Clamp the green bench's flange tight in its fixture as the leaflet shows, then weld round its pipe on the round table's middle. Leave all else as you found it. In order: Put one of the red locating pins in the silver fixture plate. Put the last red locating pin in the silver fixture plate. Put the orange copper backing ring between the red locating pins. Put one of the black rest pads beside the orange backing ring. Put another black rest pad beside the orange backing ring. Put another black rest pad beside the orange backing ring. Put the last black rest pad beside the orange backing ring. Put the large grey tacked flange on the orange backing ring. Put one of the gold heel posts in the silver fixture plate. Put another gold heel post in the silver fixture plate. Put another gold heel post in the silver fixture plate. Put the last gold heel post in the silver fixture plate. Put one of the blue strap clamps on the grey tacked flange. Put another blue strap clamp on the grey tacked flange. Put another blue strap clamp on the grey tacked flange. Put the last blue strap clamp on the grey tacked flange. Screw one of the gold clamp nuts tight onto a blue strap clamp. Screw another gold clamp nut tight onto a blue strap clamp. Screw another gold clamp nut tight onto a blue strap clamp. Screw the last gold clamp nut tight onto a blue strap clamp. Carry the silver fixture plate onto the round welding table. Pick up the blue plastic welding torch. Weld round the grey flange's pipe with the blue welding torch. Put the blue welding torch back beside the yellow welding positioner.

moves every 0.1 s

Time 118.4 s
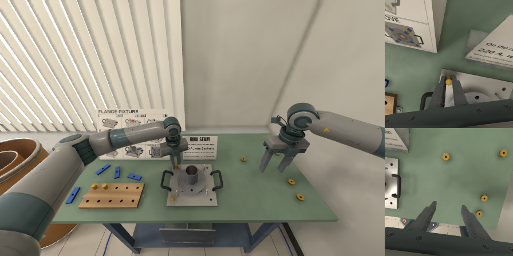C536 R583618336500600500600500500070e651561285 L477646361500600500594500535017e399580327 E500535

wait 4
L499499499
hold
hold
hold
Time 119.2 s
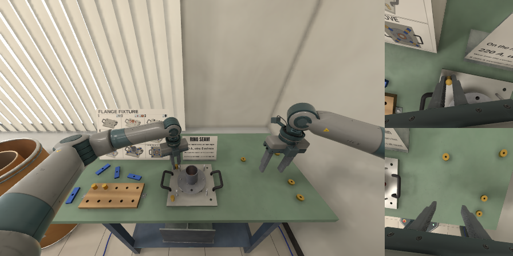C536 R583618336500600500600500500070e651561285 L477646361500600500594500535017e399581327 E500535

hold
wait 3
L499499499500500500515
L499499499500500500508
hold
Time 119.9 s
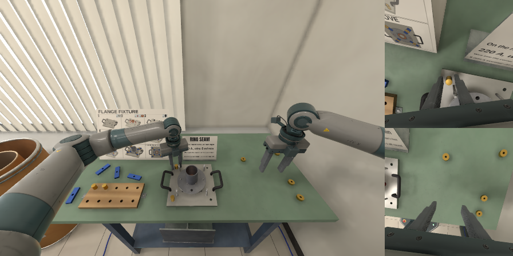C536 R583618336500600500600500500070e651561285 L477646361500600500594500535030e399581327 E500535

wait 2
L499500499
L500499499
L500491499
L499479499
